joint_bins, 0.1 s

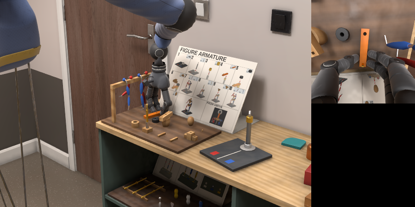R joints 64 18 -89 62 -71 -19 57, 851 -85 33, 1 0 -100, 28 96 0, 21, tips 0 -22 175, 15 22 177, -15 21 177. Torso joints 921. Base. Camera -769 -1289 825, 75 56 -35, 60 -80 -1

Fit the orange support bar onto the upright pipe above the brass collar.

128 128 128 128 128 128 128 50 128 128 128 128 128 128 128 128 128 128 128 128 128
